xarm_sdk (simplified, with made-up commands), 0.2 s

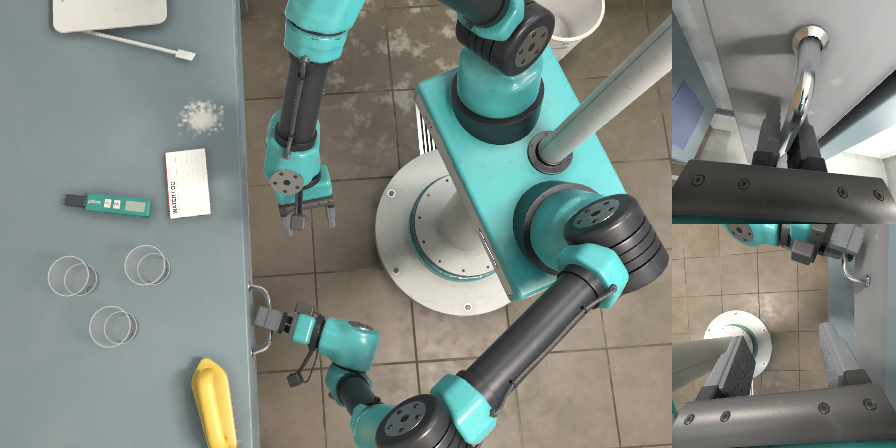R 466 -45 186, 12 56 -82, 98 -21 0, 66. L 618 72 51, 77 -63 -6, 6 -3 100, 11. Camera 519 184 1374, -8 -17 -98, -92 39 1
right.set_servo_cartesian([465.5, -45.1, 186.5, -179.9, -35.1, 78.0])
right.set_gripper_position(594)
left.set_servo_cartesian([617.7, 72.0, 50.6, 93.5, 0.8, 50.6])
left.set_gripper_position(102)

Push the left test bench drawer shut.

right.set_servo_cartesian([465.7, -45.4, 186.4, -179.9, -35.1, 78.0])
left.set_servo_cartesian([645.6, 62.1, 50.7, 93.8, -0.3, 50.8])
left.set_gripper_position(3)
